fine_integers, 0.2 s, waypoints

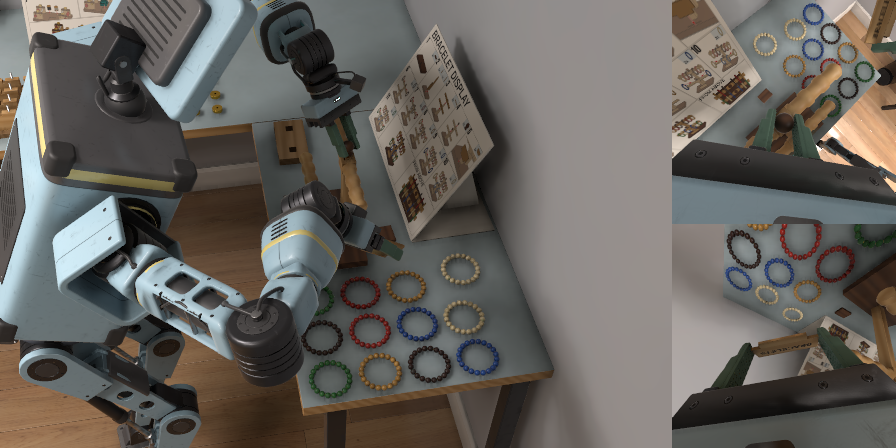R 493 -244 236, 63 7 -77, -51 79 -34, 89. L 519 11 251, 24 -44 -86, -88 -48 0, 24. Base. Camera 92 -1253 1481, 21 64 -74, 96 -29 1
49258,-24386,23569,-8287,23221,-2003,8880,51948,1141,25119,24068,-14321,6521,2386,0,0,0

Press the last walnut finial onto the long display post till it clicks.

49272,-24355,23544,-8287,23220,-2004,8015,51993,1119,24352,24069,-14314,6520,1153,-2,-5,-1
